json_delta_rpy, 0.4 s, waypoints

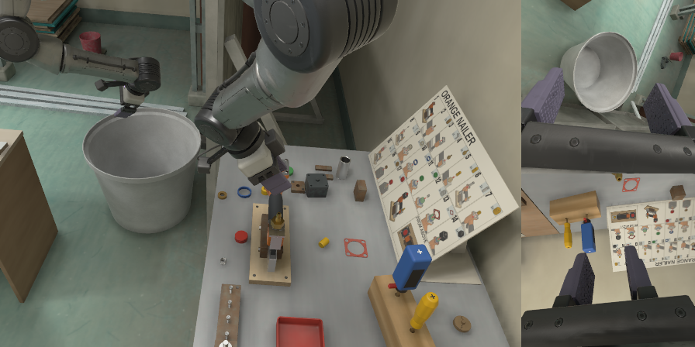R 171 -461 348, 51 -30 -81, 52 86 1, 38. L 161 236 138, -25 65 -72, 38 75 54, 94. Base. Camera -252 -875 891, 50 54 -67, 78 -62 8

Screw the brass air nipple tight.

{"right": {"position": {"x": 24.2, "y": 9.0, "z": -57.8}, "rotation": {"roll": 14.6, "pitch": 21.9, "yaw": -3.0}, "grip": 0.60}, "left": {"position": {"x": -0.1, "y": 0.1, "z": 0.0}}, "base": {"forward": 0.0, "left": 0.0, "turn_left": 0.1}}
